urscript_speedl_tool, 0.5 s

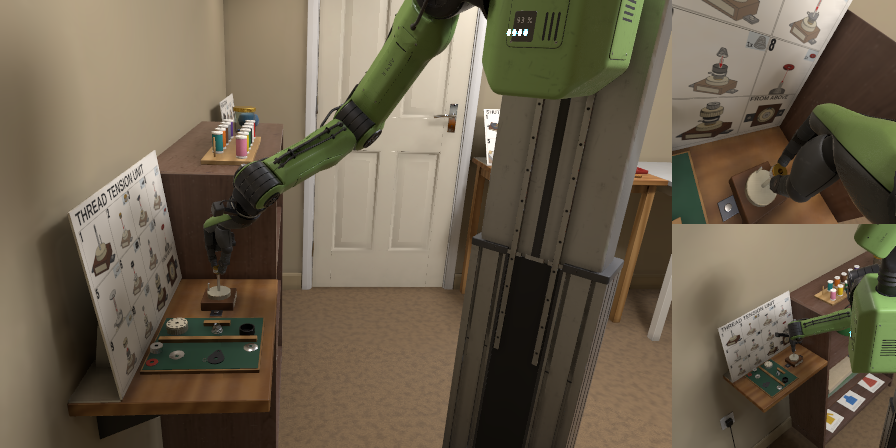R -225 426 918, -6 100 -3, -68 -2 73, 5, tips 15 33 124, 16 61 125, 6 45 62, -10 44 56. Base. Camera 516, 1 34 94, 100 -4 0

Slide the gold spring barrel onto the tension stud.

speedl(in_tool([-0.002, -0.001, 0.042, 0.05, 0.00, 0.00]), a=5)
rq_move(255)
set_thumb([0.000, 0.000, 0.000])
set_index([0.000, 0.000, 0.000])
set_middle([0.000, 0.000, 0.000])
set_ring([0.000, 0.000, 0.000])
set_base([0.000, 0.000, 0.000])
